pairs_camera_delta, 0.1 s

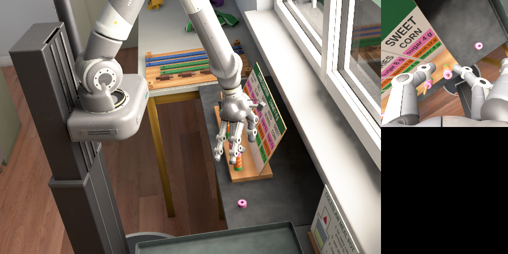R 182 49 1563, 27 86 44, -59 51 -63, 40, tips 0 -33 176, 30 124 157, 0 31 178, -30 125 157. Camera 1083, -11 -82 -56

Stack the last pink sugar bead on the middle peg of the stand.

position x=-5 y=+40 z=-25 rotation rx=+3.8 ry=+1.4 rz=+6.1 grip=-1 thumb thumb_x=+0 thumb_y=+0 thumb_z=+0 index index_x=+0 index_y=+0 index_z=+0 middle middle_x=+0 middle_y=+0 middle_z=+0 ring ring_x=+0 ring_y=-1 ring_z=+0
